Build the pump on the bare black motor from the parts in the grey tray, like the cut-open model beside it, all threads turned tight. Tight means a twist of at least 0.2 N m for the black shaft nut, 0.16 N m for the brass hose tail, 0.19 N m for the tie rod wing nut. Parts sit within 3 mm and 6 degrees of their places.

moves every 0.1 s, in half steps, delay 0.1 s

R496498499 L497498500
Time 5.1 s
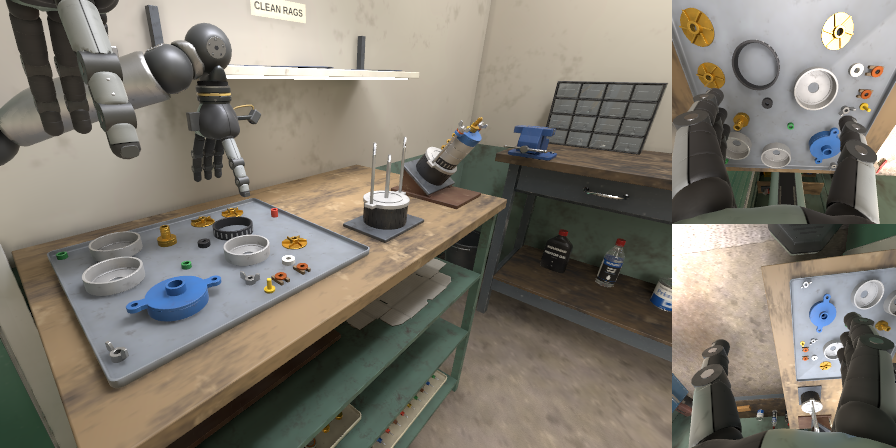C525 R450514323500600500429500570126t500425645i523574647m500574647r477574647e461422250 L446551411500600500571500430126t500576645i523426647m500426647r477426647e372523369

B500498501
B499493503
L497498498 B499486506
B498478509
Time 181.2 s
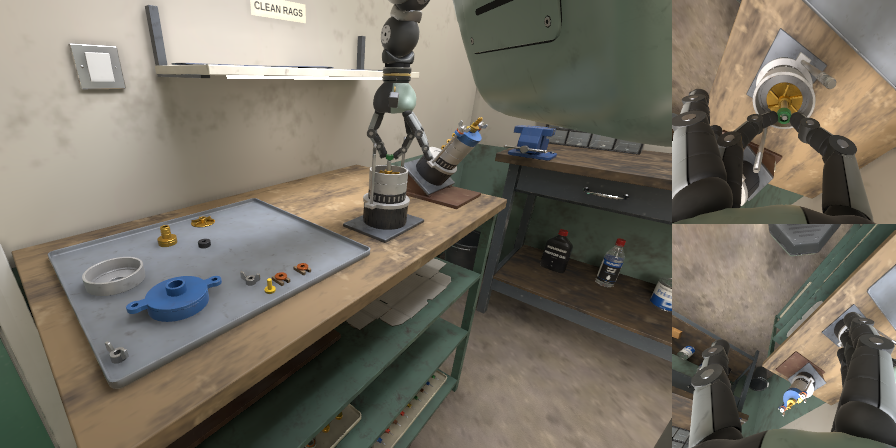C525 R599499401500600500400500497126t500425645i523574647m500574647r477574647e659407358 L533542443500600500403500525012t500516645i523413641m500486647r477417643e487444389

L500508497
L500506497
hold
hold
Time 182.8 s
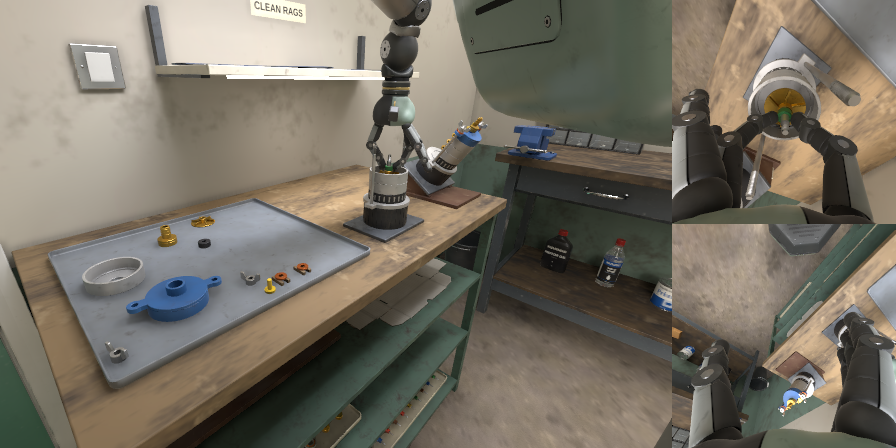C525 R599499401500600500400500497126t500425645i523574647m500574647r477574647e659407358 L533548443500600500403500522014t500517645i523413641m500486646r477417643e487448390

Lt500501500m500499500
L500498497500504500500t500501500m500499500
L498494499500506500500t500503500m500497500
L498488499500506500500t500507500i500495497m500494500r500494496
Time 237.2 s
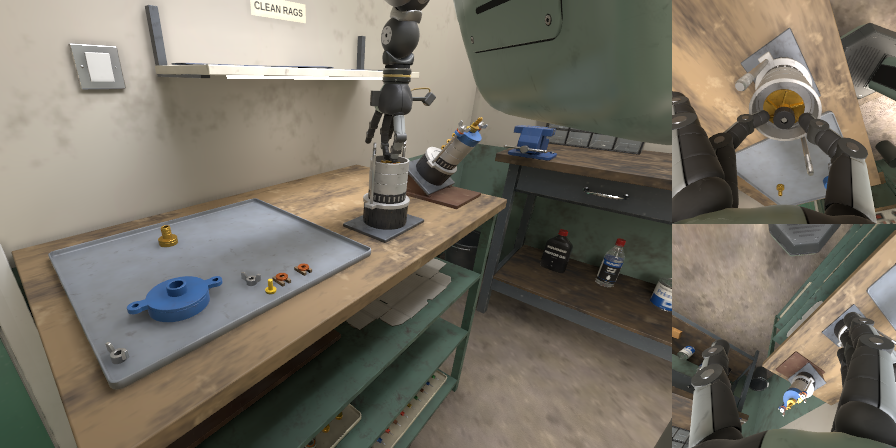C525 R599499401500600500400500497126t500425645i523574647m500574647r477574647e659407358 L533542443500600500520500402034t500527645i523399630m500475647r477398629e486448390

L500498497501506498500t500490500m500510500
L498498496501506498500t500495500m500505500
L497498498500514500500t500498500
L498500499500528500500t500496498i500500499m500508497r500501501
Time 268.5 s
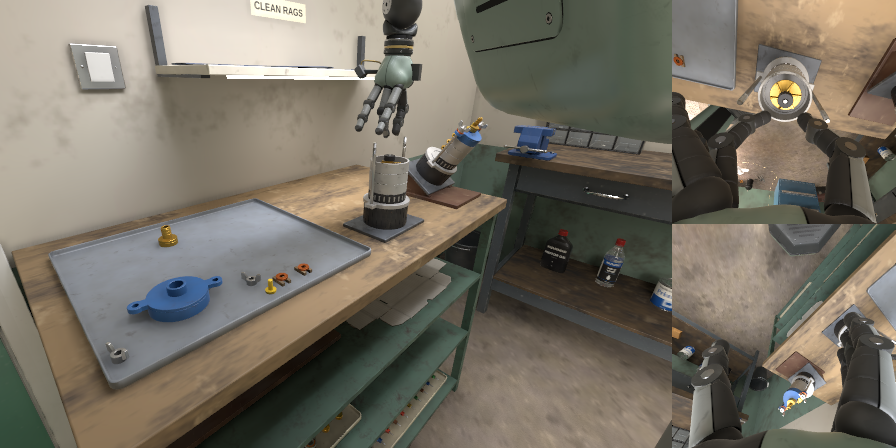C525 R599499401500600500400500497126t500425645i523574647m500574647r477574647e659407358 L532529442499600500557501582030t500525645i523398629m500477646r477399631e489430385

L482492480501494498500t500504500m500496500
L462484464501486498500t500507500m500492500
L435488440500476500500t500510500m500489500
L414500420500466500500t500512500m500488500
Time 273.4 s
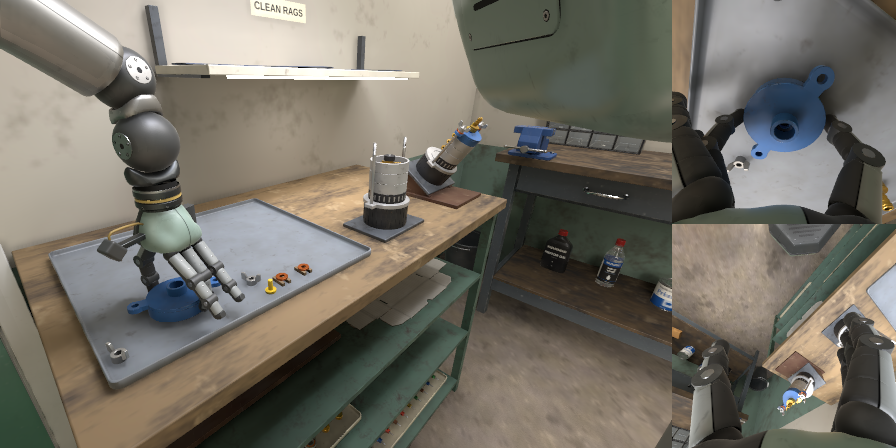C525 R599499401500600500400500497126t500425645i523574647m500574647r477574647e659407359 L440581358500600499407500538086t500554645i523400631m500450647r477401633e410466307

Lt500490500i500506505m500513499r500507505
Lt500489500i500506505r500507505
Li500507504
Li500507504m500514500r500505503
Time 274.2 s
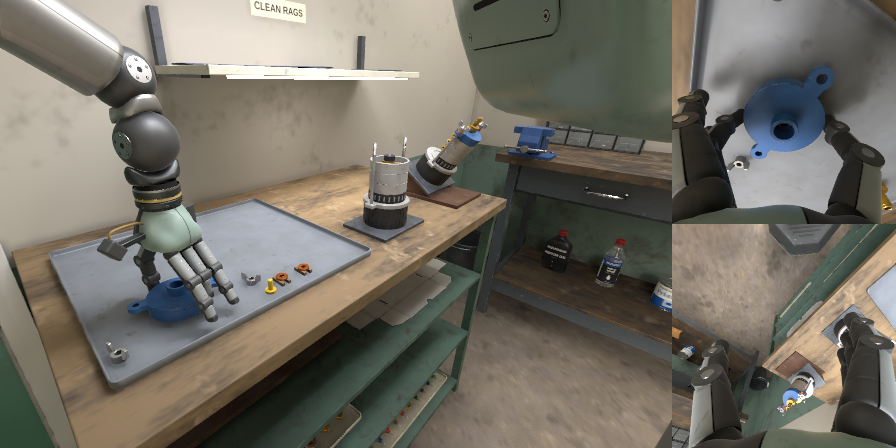C525 R599499401500600500400500497126t500425645i523574647m500574647r477574647e659407359 L440581359500600499407500538084t500552645i523415641m500451647r477414642e410466307

L527434521502498501500i500506503r500503501
L549420542r500504502
L569420563500496500500
L579432572i500502501r500505502
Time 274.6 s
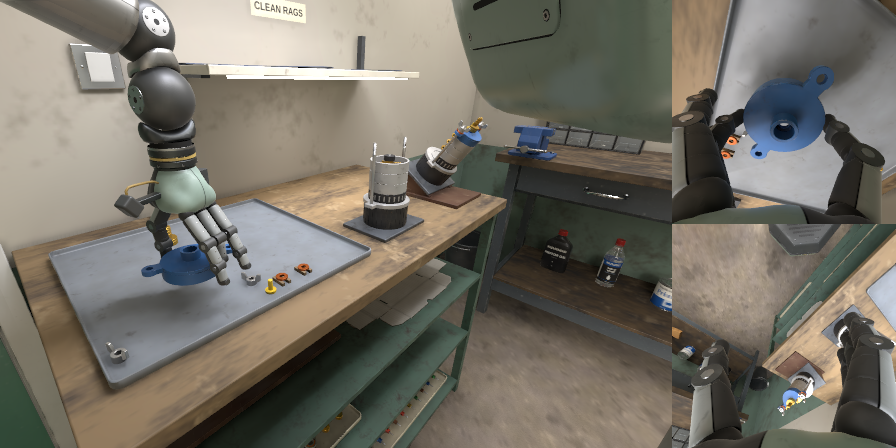C525 R599498401500600500400500497126t500425645i523574647m500574647r477574647e659407359 L448566365500600500407500537084t500552645i523421644m500451647r477417643e410465308

L584438576500496500500e521482617
L584440576500494500500
L586438572500494500500e541464616
L587436575500496500500e554436618
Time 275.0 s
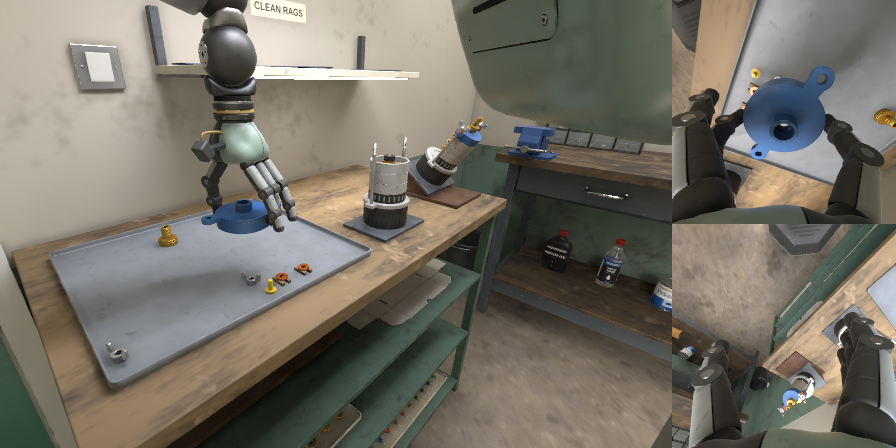C525 R599499402500600500400500497126t500425645i523574647m500574647r477574647e659407359 L466553382500600500406500533084t500552645i523422645m500451647r477422645e414461332

L583438573500496500500e563422605
L584436576500494500500e570428595
L581438573500494500500e576432583
L584438576501496498500e582438574
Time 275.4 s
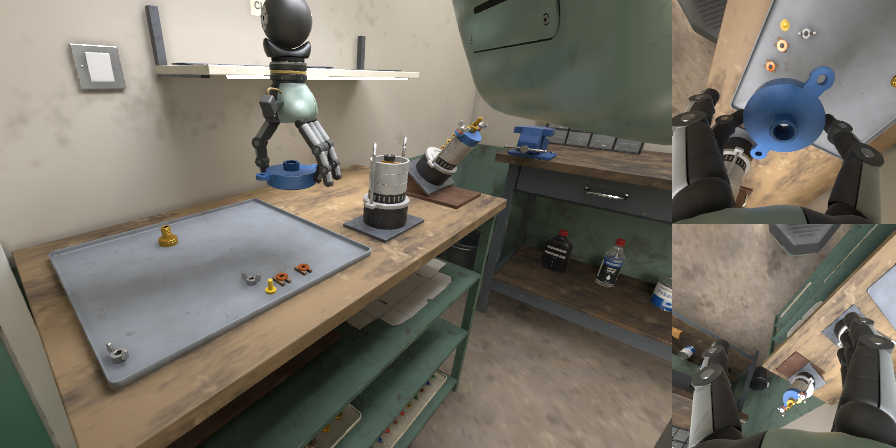C525 R599499401500600500400500497126t500425645i523574647m500574647r477574647e659407359 L484540398500600499404500529084t500552645i523422645m500451647r477422645e427446355

L584440576501496498500e587446568
L585444574500496500500e597446563
L589454579502496501500e603458562
L590468580502496501500e604484561
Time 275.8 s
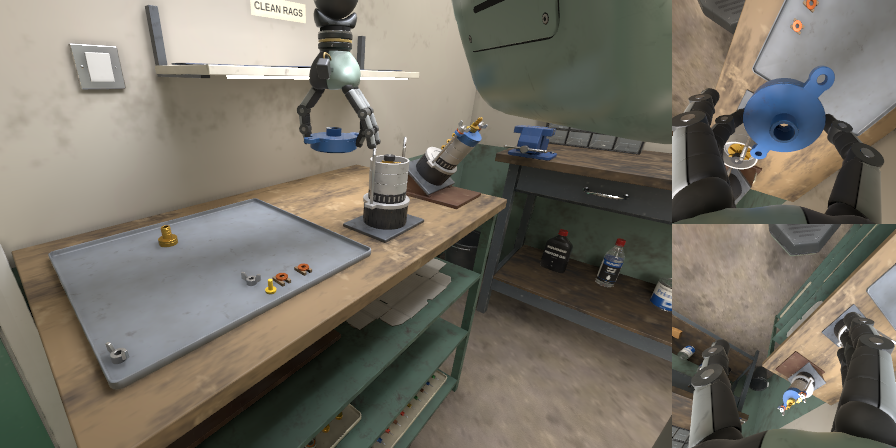C525 R599499401500600500400500497126t500425645i523574647m500574647r477574647e659407358 L503528415500600499404500527084t500552645i523422645m500451647r477422645e447433370

L594482585501496498500e611498558
L591492583501496498500
L589500579
L578506569503498500500
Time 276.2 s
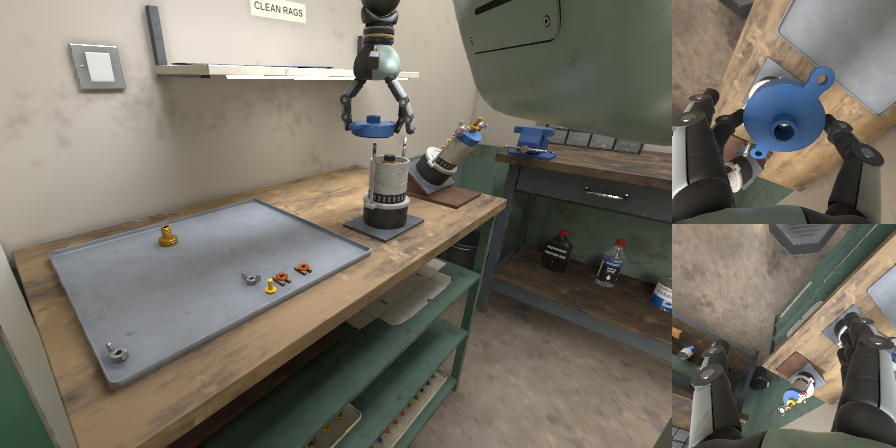C525 R599499402500600500400500497126t500425645i523574647m500574647r477574647e659407358 L523525434500600499403500523084t500552645i523422645m500451647r477422645e471431382

L553526547
L522538520503498500500
L502528504
hold
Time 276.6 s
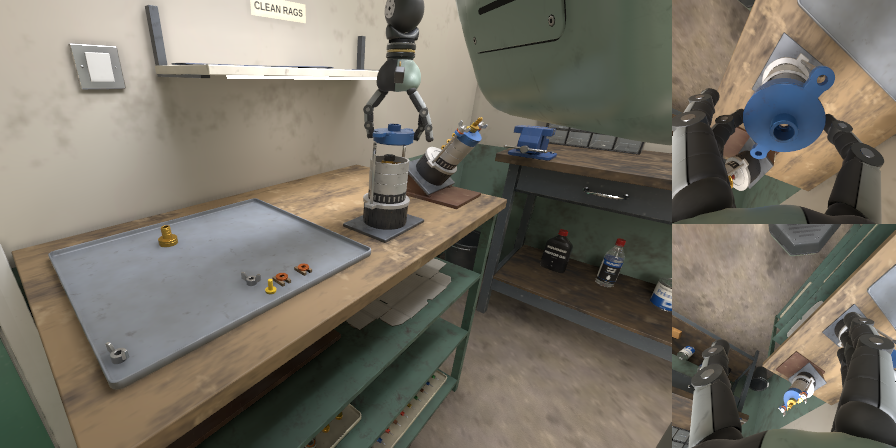C525 R600499401500600500400500497126t500425645i523574647m500574647r477574647e659407358 L534531443500600499402500522084t500552645i523422645m500451647r477422645e487437387

hold
hold
hold
hold
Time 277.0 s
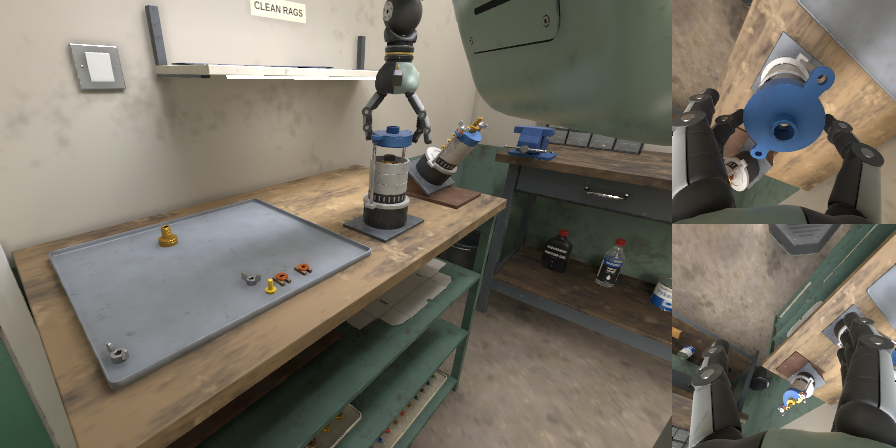C525 R599499401500600500400500497126t500425645i523574647m500574647r477574647e659407358 L533532442500600500402500522084t500552645i523422645m500451647r477422645e487438388

L497498498
L495498497
hold
hold
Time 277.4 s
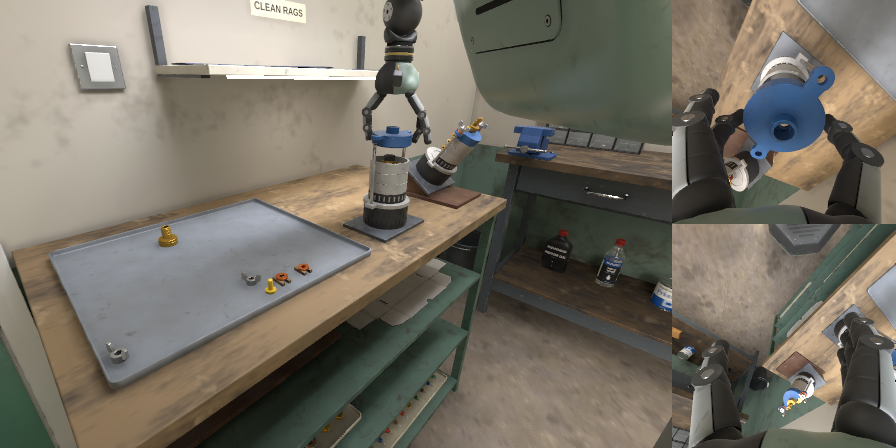C525 R599499401500600500400500497126t500425645i523574647m500574647r477574647e659407358 L533532443500600500402500522084t500552645i523422645m500451647r477422645e487438388

L498496496
hold
L498500496
L497506498
L497512498
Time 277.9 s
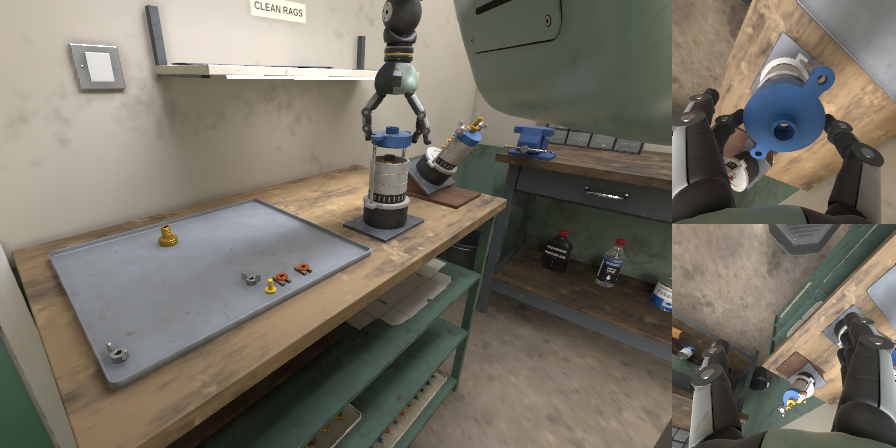C525 R599499401500600500400500497126t500425645i523574647m500574647r477574647e659407358 L533532442500600500402500522084t500552645i523422645m500451647r477422645e486438387

L498514496
L498516496
L500518497
L500518497497500498500
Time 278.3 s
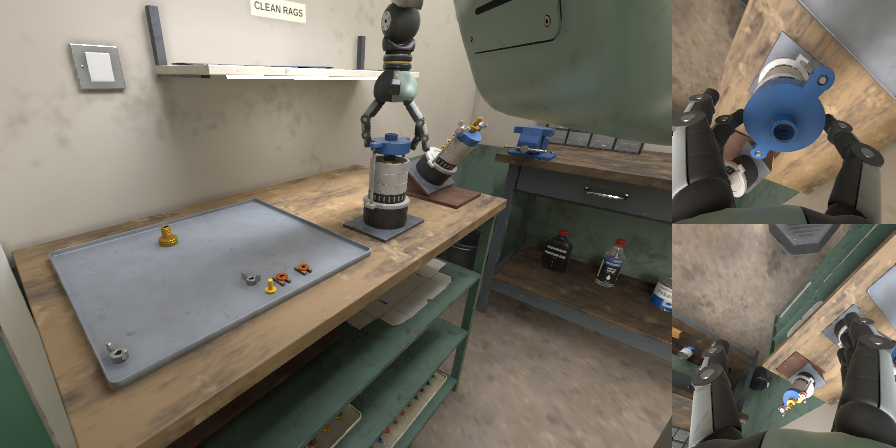C525 R599499401500600500400500497126t500425645i523574647m500574647r477574647e659407358 L533536442500600500402500522084t500552645i523422645m500451647r477422645e486440388

L500514497490500493500
L498508496490500493500
L498502496
L498502496
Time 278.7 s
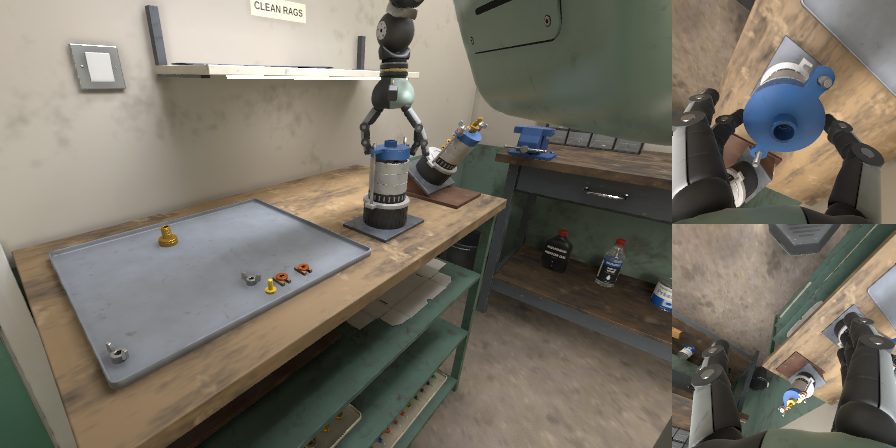C525 R599499401500600500400500497126t500425645i523574647m500574647r477574647e659407358 L533539442504600495403505522084t500552645i523422645m500451647r477422645e487443389

L500500497504500501500
L500500497507500505500
L500500497508500506500
L500500497507500505500
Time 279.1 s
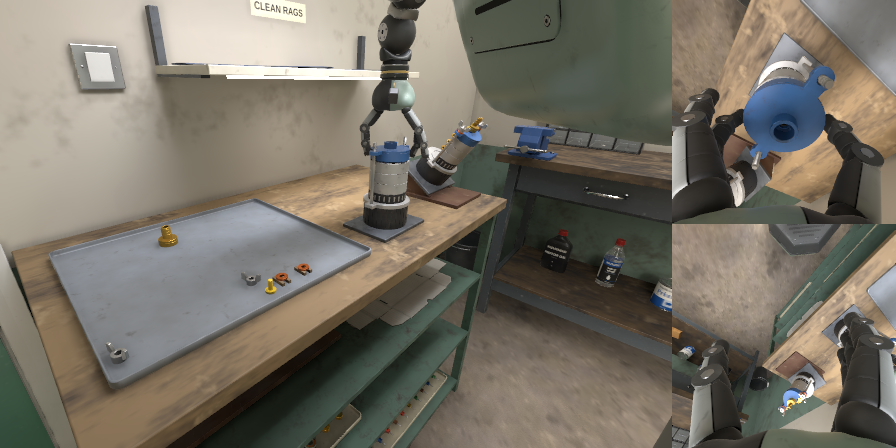C525 R599499401500600500400500497126t500425645i523574647m500574647r477574647e659407358 L533540442502600497403502522084t500552645i523422645m500451647r477422645e487443389

L500500497
hold
hold
L498498496
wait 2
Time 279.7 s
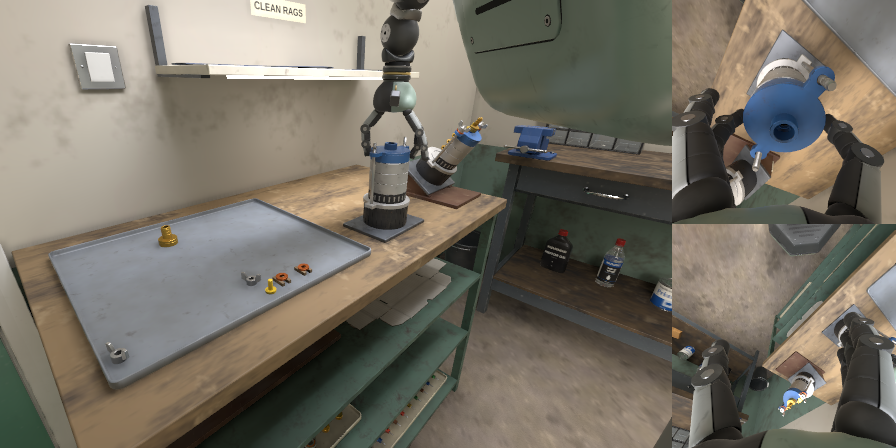C525 R599499401500600500400500497126t500425645i523574647m500574647r477574647e659407358 L533541442501600500402501522083t500552645i523422645m500451647r477422645e487443389

hold
L500500497t500493500m500511500
L500502497t500498500m500504500
Lt500501500m500499500
hold
Lt500501500m500499500
L497498498
L497494498t500503501m500498500
L498486496m500498500e508488499
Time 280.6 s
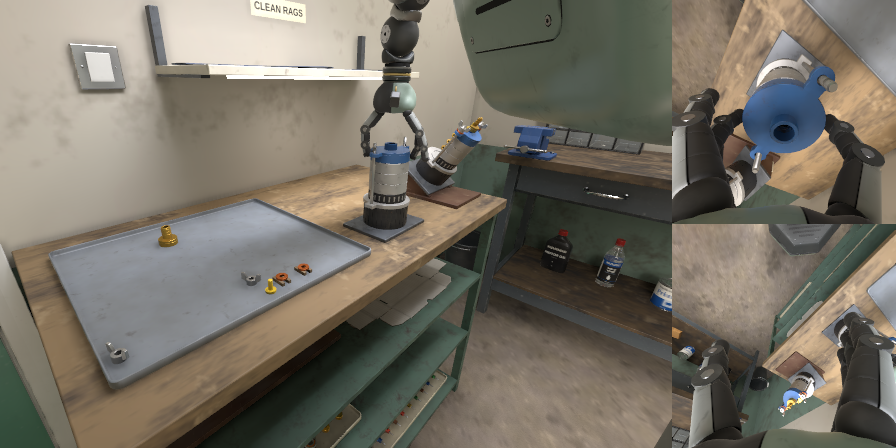C525 R599499401500600500400500497126t500425645i523574647m500574647r477574647e659407358 L533541442500600500402501522087t500553645i523422645m500448646r477422645e487443389

L500472497t500501500
L500460497t500499500
L498472496t500500499i500493497m500498500r500493497
Lt500503500i500484491m500495500r500485492
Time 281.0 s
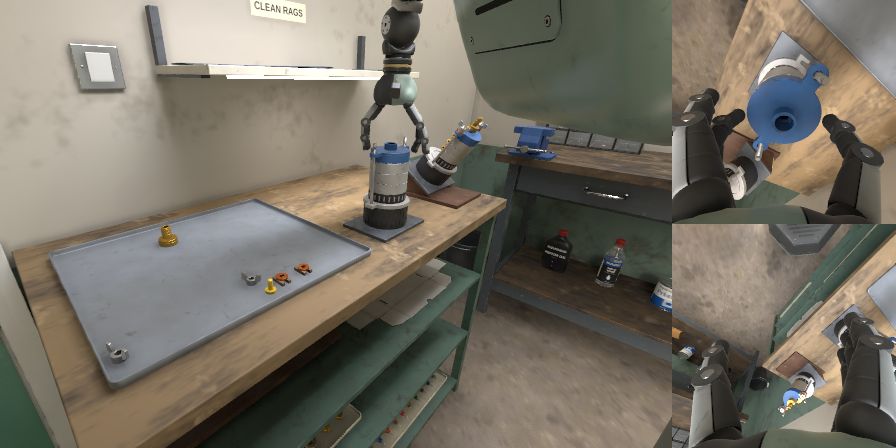C525 R599499401500600500400500497126t500425645i523574647m500574647r477574647e659407358 L533536442500600500402500522091t500555646i523422645m500447646r477422645e487439388

Lt500504500i500483491m500495500r500484490
Lt500504500i500485490r500487491
L500496497t500506500i500488490m500502500r500487490
L498478496t500501499m500507500
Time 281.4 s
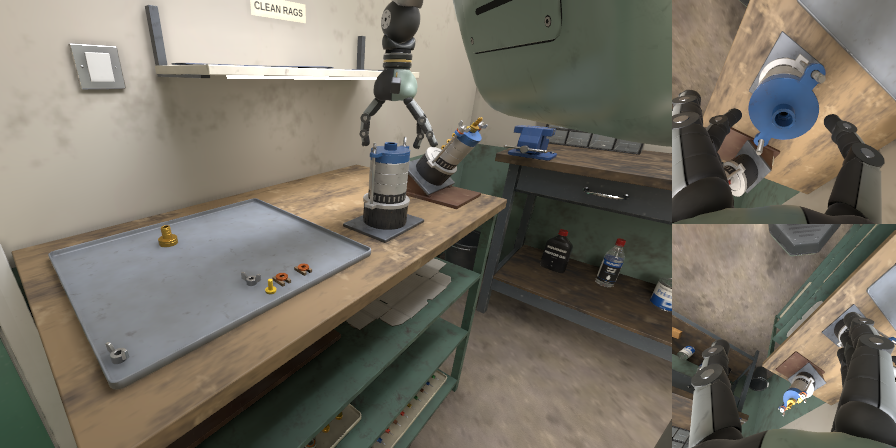C525 R599499401500600500400500497126t500425645i523574647m500574647r477574647e659407358 L533535442500600500402500522098t500558645i523406636m500442647r477407636e487439388

L494462491t500497499m500510500
L472462463500498500500t500491499i500497498m500512500
L449468433t500489500m500512500
L431486413500496500500t500490500m500512500
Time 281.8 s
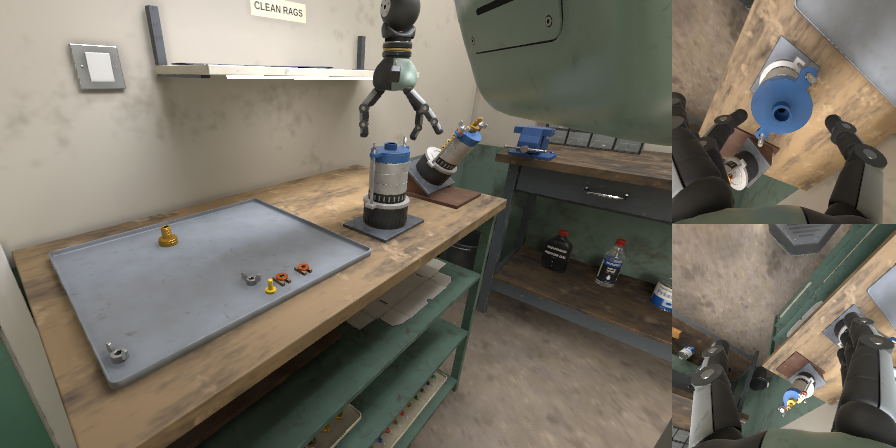C525 R600499401500600500400500497126t500425645i523574647m500574647r477574647e659407358 L531529439500600500402500522088t500557645i523398629m500451647r477398629e482435386

L426506407t500492500m500512500e401494463
L426528407498496499500t500493500m500512500e407506462
L431542410498496499500t500492500m500512500
L434554413499496502500t500491500m500512500
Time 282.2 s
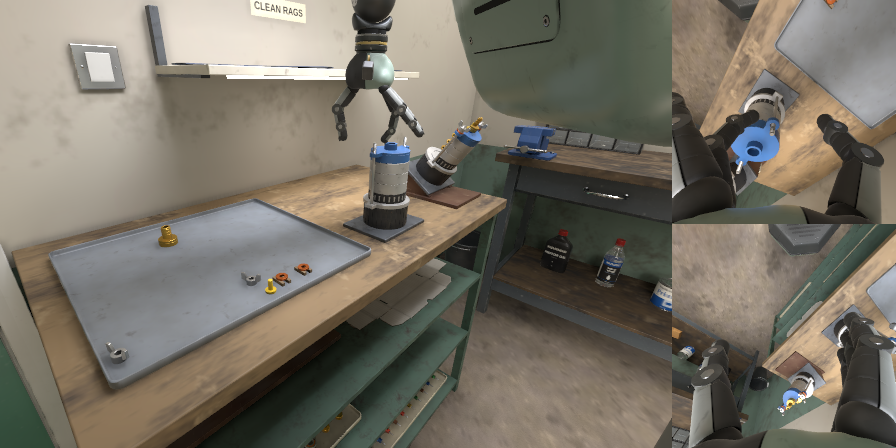C525 R599499401500600500400500497126t500425645i523574647m500574647r477574647e659407358 L515530421501600500402501519065t500548645i523397629m500465647r477398629e459433378

L436560417499496502500t500491500m500512500
L436562414499494502500t500490500m500511500
L437560415500494500500t500489500m500505500
L436562417500496500500t500488500m500504500e437536451
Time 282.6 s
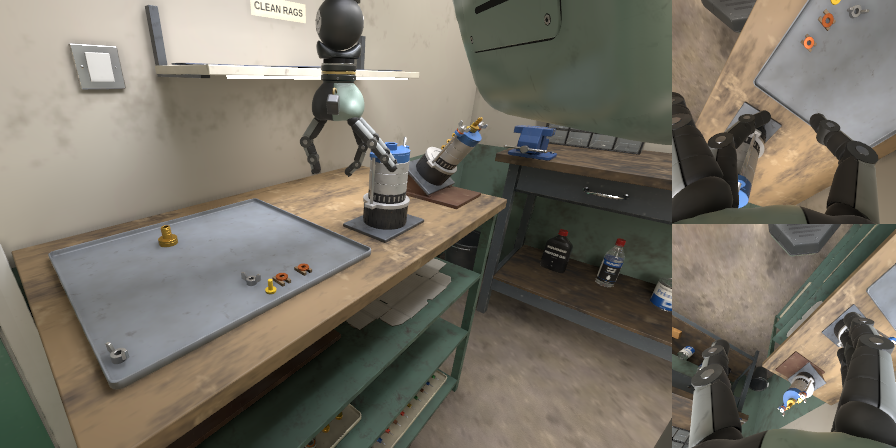C525 R599499401500600500400500497126t500425645i523574647m500574647r477574647e659407358 L500543402500600500401500515043t500539645i523397629m500478647r477398629e442441369

L436562417498496499500t500488500e440540446
L437562415498496499500t500488500e435560435
L439560416500496500500t500498499m500504499e437566426
L442556423500496500500t500496498i500502502m500508497r500503503e448560425
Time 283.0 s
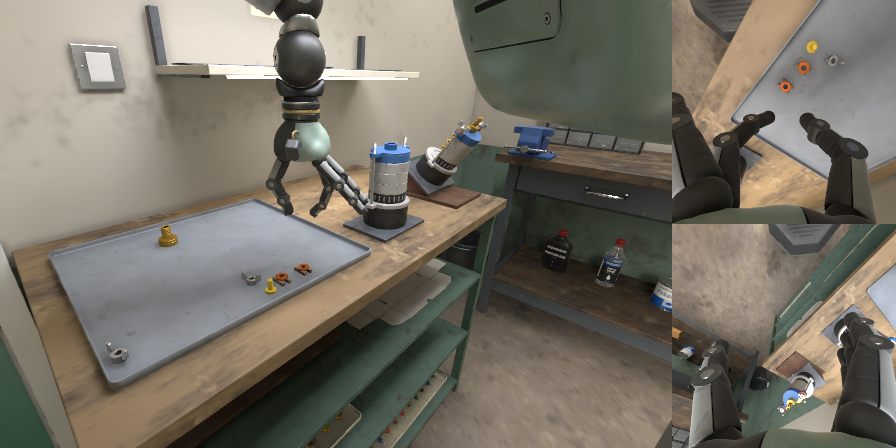C525 R599499401500600500400500497126t500425645i523574647m500574647r477574647e659407358 L486557384501600500401501512026t500526645i523397629m500482647r477398629e427451356

L448552432499496502500t500498500i500501500m500499500r500499500e457550429
Re498502503 L466546452t500496501m500498501e474540450
L482538473502498501500t500497501i500499499r500499499e486532471
L494522488t500501500m500499500
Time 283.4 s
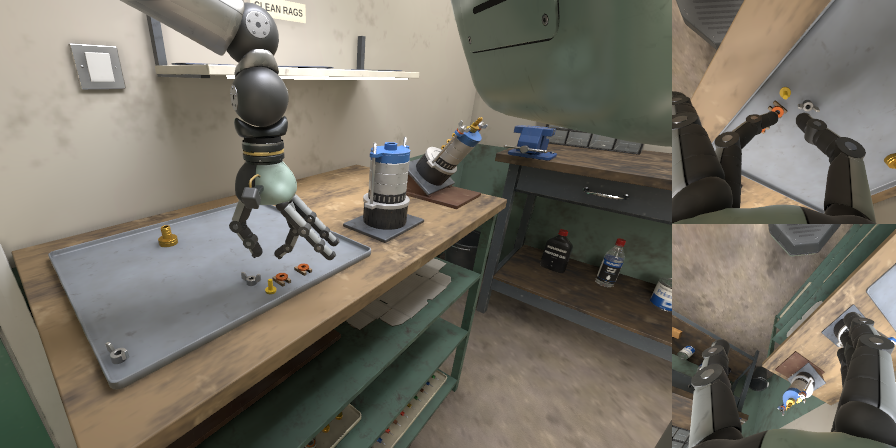C525 R599498401500600500400500497126t500425645i523574647m500574647r477574647e659407359 L475569370500600499400500509021t500523645i523400632m500484646r477398630e418462341

L500506497t500497499i500497498m500505498r500501500
Lt500498500i500497497m500499500r500498498
Li500498498
hold
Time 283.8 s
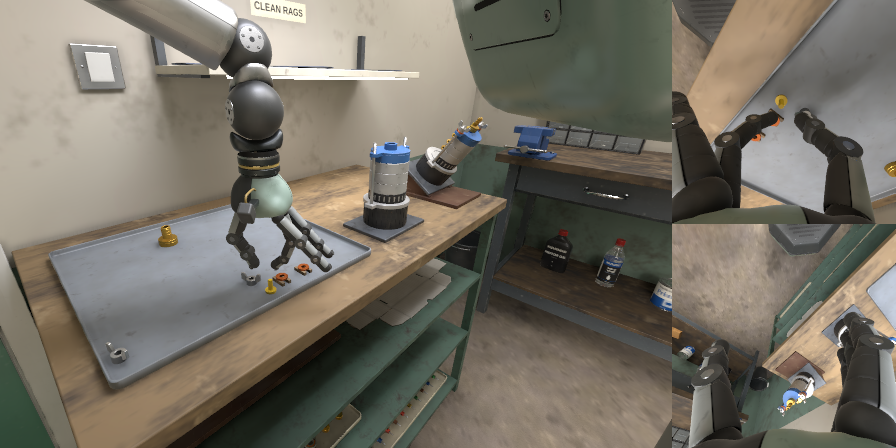C525 R599499401500600500400500497126t500425645i523574647m500574647r477574647e659407359 L474572369500600500400500509018t500521645i523399630m500486645r477401632e417465339

Lt500499500
hold
L504498498
hold
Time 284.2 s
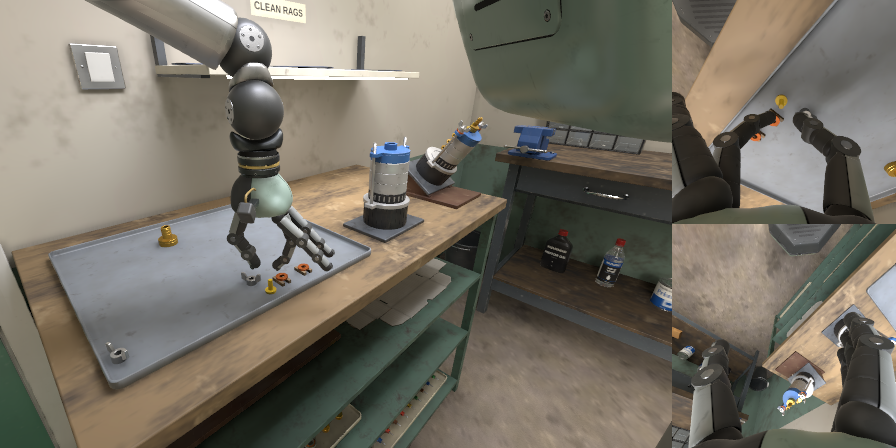C525 R599499401500600500400500497126t500425645i523574647m500574647r477574647e659407359 L474572369500600500400500509019t500520645i523397629m500483646r477399631e417465339

hold
hold
L504518498
L507536497
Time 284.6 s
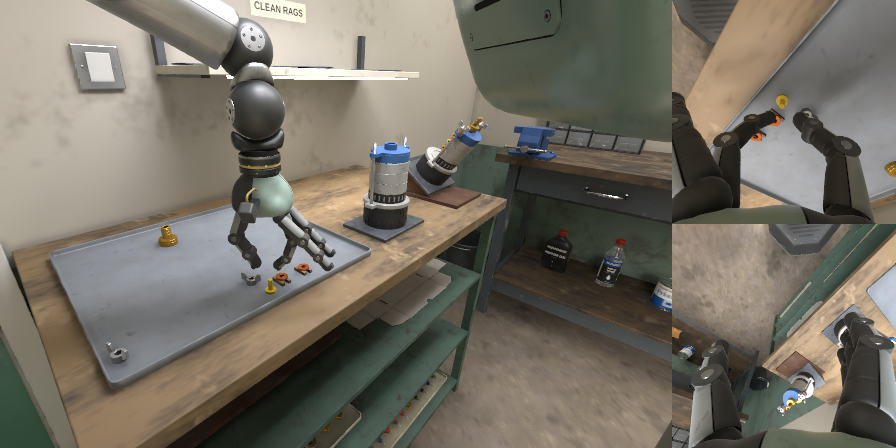C525 R599499401500600500400500497126t500425645i523574647m500574647r477574647e659407359 L474572369500600500400500509019t500520645i523397629m500483646r477399631e417465340

L507538497
L503528500500500500500
L501514498
hold
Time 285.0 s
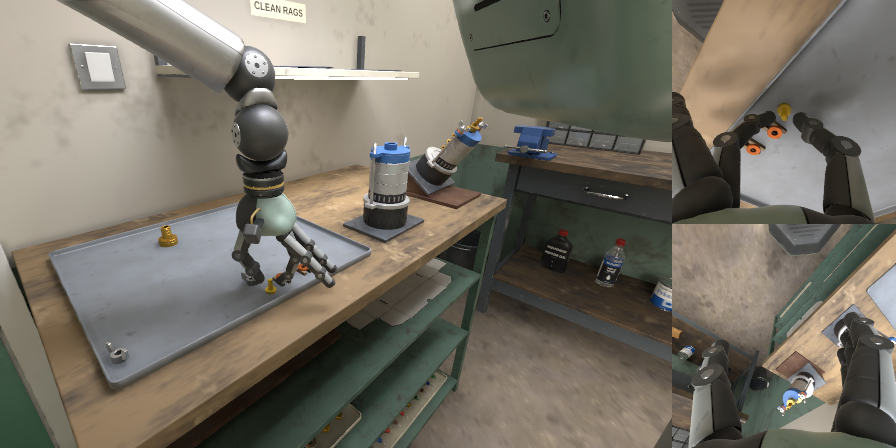C525 R599499401500600500400500497126t500425645i523574647m500574647r477574647e659407359 L475580369500600500400500509019t500520645i523397629m500483646r477399631e419468343

hold
hold
Lt500497500m500503500r500499499
L501498498t500495500m500505500
hold
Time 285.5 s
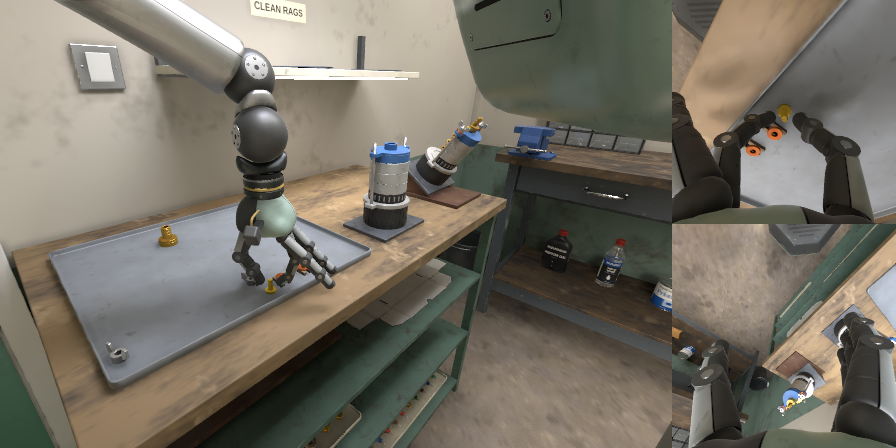C525 R599499401500600500400500497126t500425645i523574647m500574647r477574647e659407359 L475580369500600500400500509017t500519645i523397629m500484647r477399631e419468343

Lt500495500m500505500r500498498
Lt500495500m500505500
Lt500495500m500505500
Lt500495500m500505500
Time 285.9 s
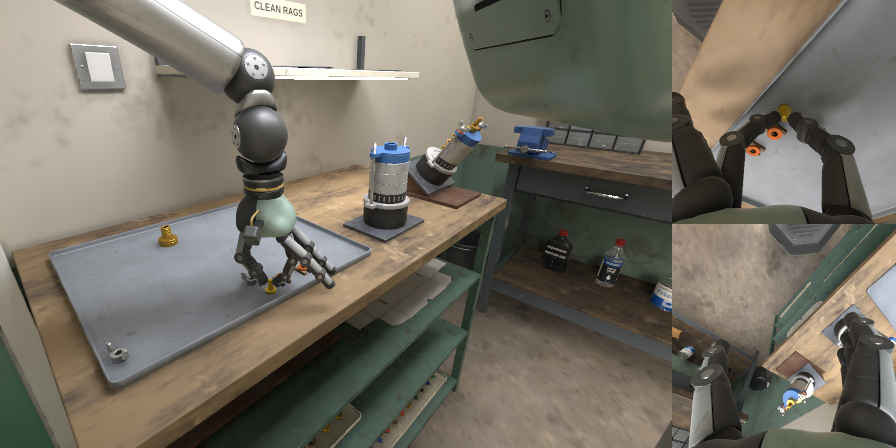C525 R599499401500600500400500497126t500425645i523574647m500574647r477574647e659407359 L475580369500600500400500509007t500513645i523397629m500489647r477400631e419468343

Lt500498499m500503498
Lt500496498i500504504m500508496r500500499
Li500506505r500503503
Lt500494498i500506505m500509497r500505504
Li500506505r500505504
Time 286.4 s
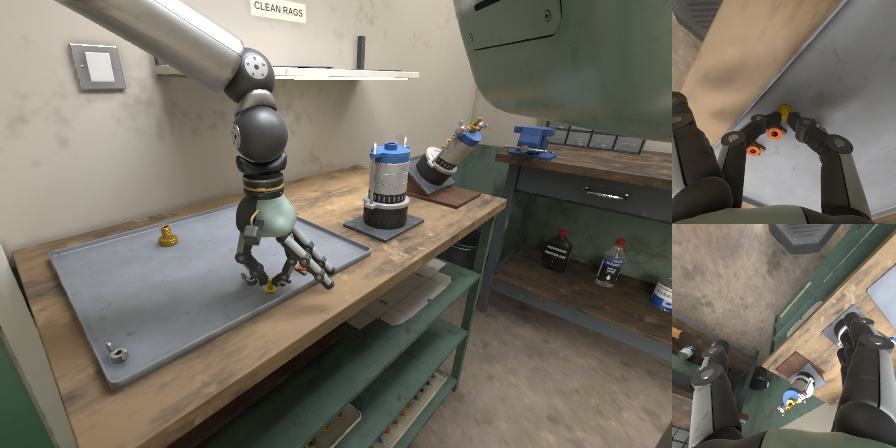C525 R599499401500600500400500497126t500425645i523574647m500574647r477574647e659407359 L475580369500600500400500509004t500512645i523400631m500490646r477402633e419468343

Li500506505r500504503
Li500506505r500504503
hold
L501488498
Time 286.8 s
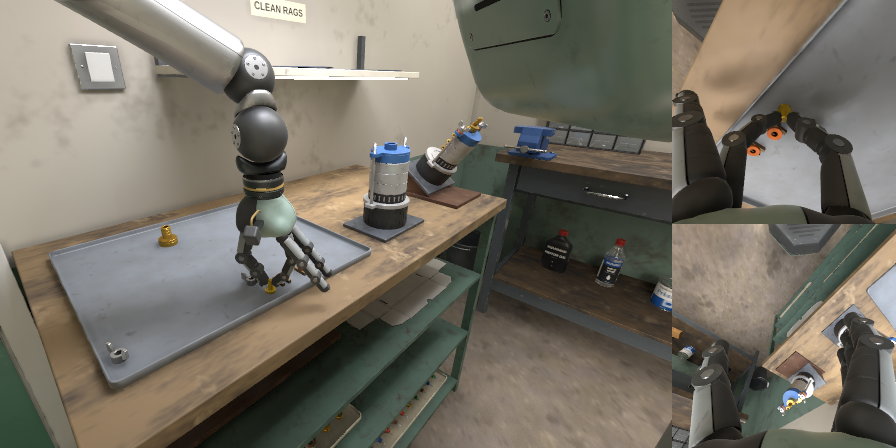C525 R599499401500600500400500497126t500425645i523574647m500574647r477574647e659407359 L475580369500600500400500509004t500512645i523407637m500490647r477407637e419468343

L501470498
L507444505
L516416519500502500500
Re496500502 L533408540e518458537
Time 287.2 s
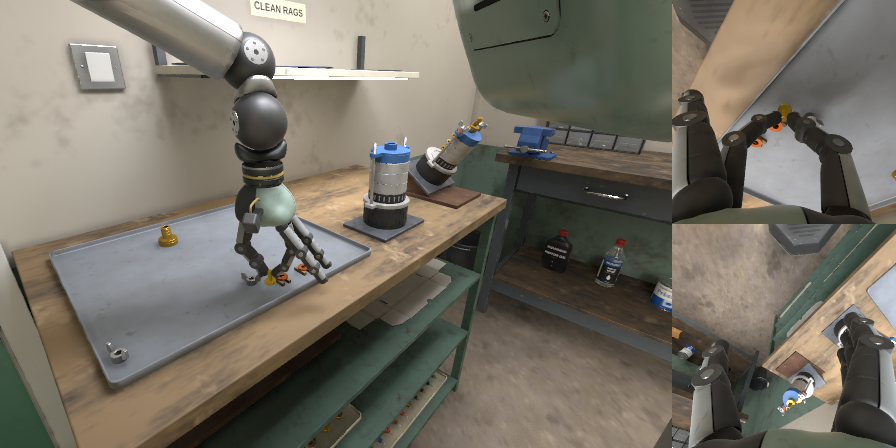C525 R599499401500600500400500497126t500425645i523574647m500574647r477574647e659407359 L475574370500600500400500509004t500512645i523409639m500490647r477409638e418466341

L552416565499504502500e539456574
L565426582499506502500e555458589
L570432585500508500500e564448586
L570432585500508500500e569434580
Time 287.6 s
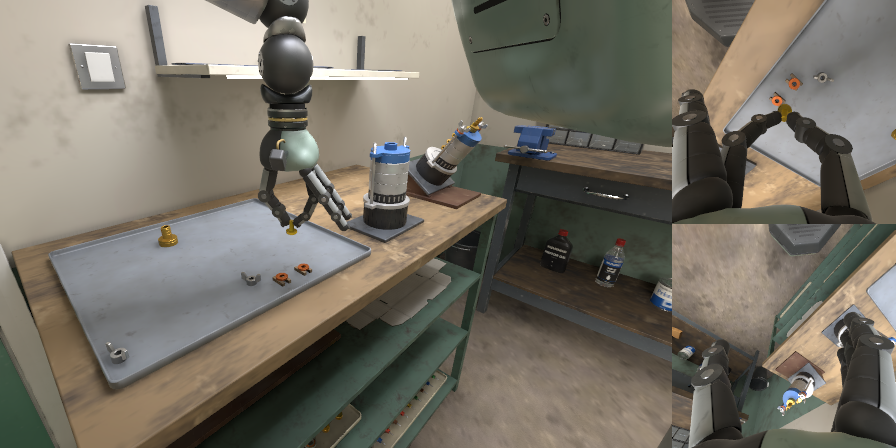C525 R599499401500600500400500497126t500425645i523574647m500574647r477574647e659407359 L485556382500600500401500512004t500512645i523409639m500490647r477409638e425457353

L568432584500506500500e579424572
L568432584500506500500e581430562
L565432582500506500500e578450552
L568432584501506498500e581448544
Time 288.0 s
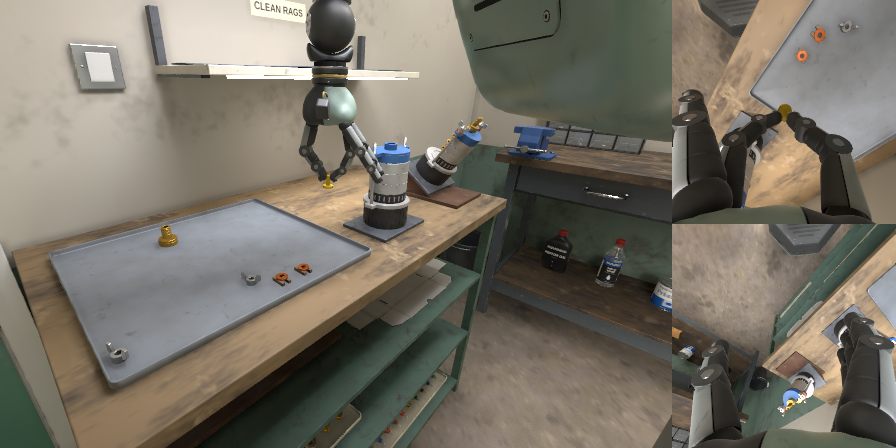C525 R599499401500600500400500497126t500425645i523574647m500574647r477574647e659407359 L500541401500600499401500517004t500512645i523409639m500490647r477409639e441442369

L567436586501506498500e592444540
L569444590502506501500e599462543
L572458592502506501500e606482544
L574474593501506498500e611496543
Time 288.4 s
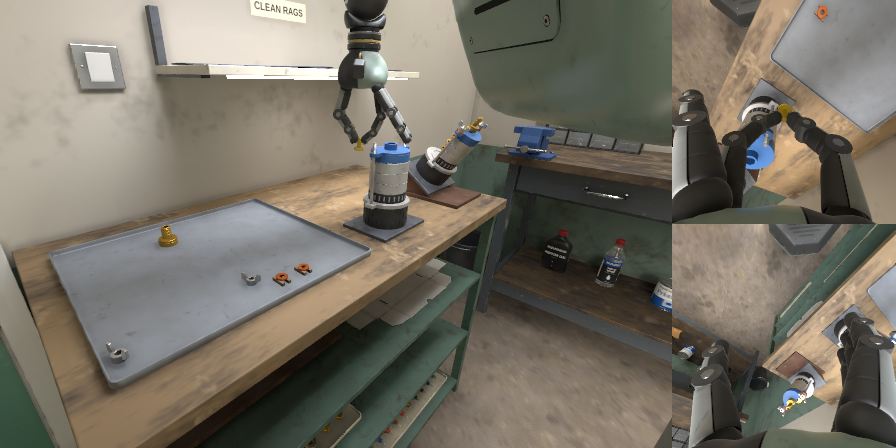C525 R599499401500600500400500497126t500425645i523574647m500574647r477574647e659407358 L515527420500600499402500522004t500512645i523409639m500490647r477409639e460431378

L571488591501506498500
L557502572
L535520544
L514522522
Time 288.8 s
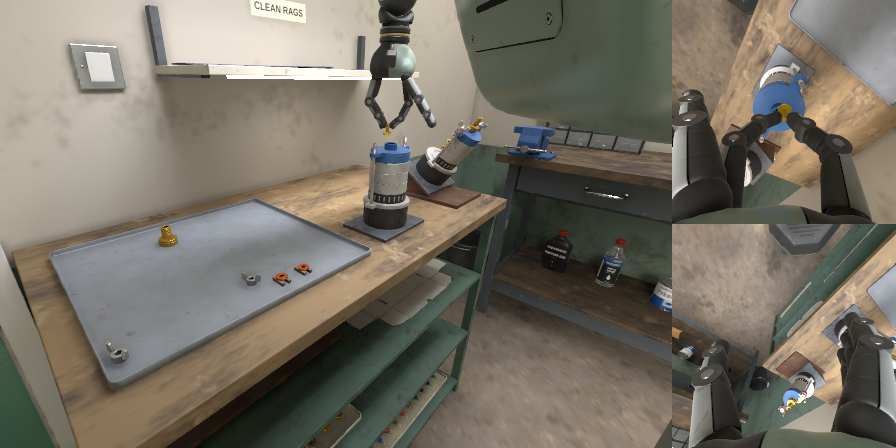C525 R599499402500600500400500497126t500425645i523574647m500574647r477574647e659407358 L531524439500600499403501526004t500512645i523409639m500490647r477409639e483432385

L501510506
hold
L498498496502500501500
hold
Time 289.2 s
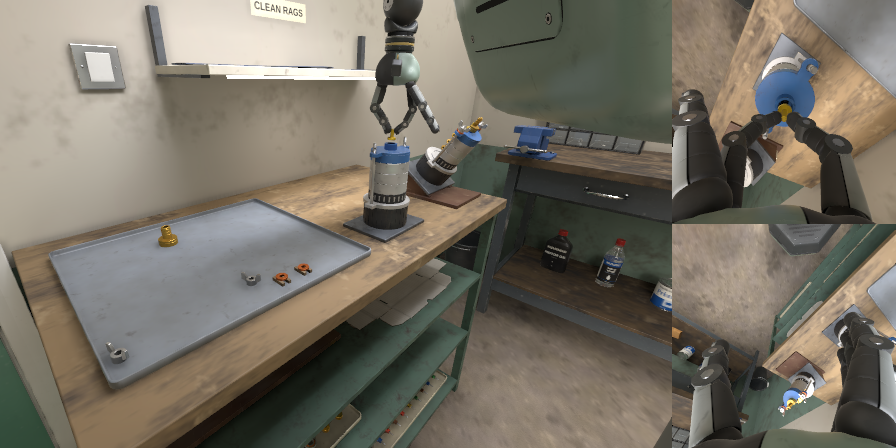C525 R599499401500600500400500497126t500425645i523574647m500574647r477574647e659407358 L533527443500600499403501525004t500512645i523409639m500490647r477409639e487434387

hold
hold
hold
L495498497
